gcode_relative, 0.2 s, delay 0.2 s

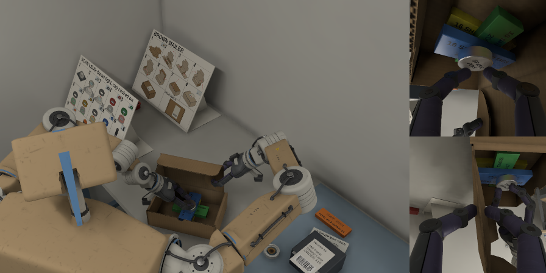R 493 -162 945, -3 71 -71, -100 -4 0, 7, tips 0 -8 143, 0 16 143. L 426 -92 878, 40 -52 -75, 79 61 0, 15, tips 0 15 146, 0 -16 147. Base. Camera -478 -460 1983, 72 25 -65, 32 -95 0

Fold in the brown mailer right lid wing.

T1 G91 G1 X-7.7 Y-11.0 Z0.1 A0.0 B0.0 C0.0 S97.0
T1 M100 (thumb) 0.0 -34.6 -0.8
T1 M100 (index) 0.0 32.4 -0.1
T2 G91 G1 X0.0 Y0.0 Z0.0 A0.0 B0.0 C0.0 S16.6
T2 M100 (index) 0.0 1.1 -0.1
